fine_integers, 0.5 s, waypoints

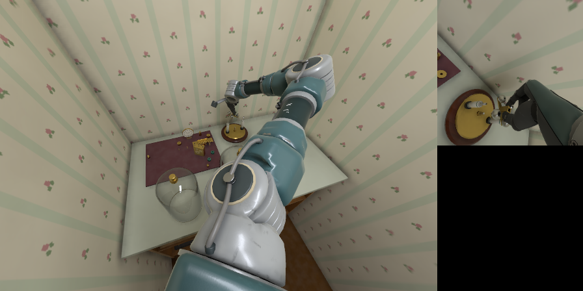R 204 -781 184, -29 -19 -94, 58 -81 -2, 2, tips 16 33 124, 16 57 126, 7 45 63, -10 43 56, -22 42 51. Base. Head -73 49. Camera 73 -82 696, 20 -63 -75, -95 -30 0
20430,-78127,18389,28594,9271,-5123,249,1575,3342,12406,1650,5708,12569,650,4474,6311,-1000,4313,5591,-2188,4163,5107,0,0,0,-12660,8503

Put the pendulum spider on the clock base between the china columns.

18701,-79430,10618,28812,8722,-5116,36,1720,4734,11922,1880,4247,11967,649,4471,6295,-1011,4339,5565,-2150,4168,5121,-8,-25,0,-12592,8489
